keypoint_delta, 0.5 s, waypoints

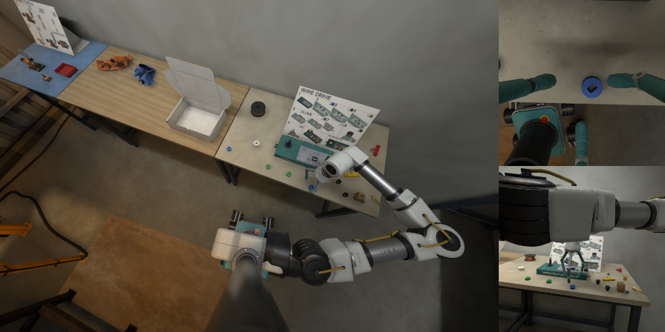R 334 898 238, 0 100 0, 64 0 -77, 65, tips 0 -39 199, 33 20 200, -33 19 200. Base. Camera 955, -1 93 36, 100 1 0

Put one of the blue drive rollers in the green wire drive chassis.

R510500491501501505504500495t500499500i501501500m499501500 B500500500
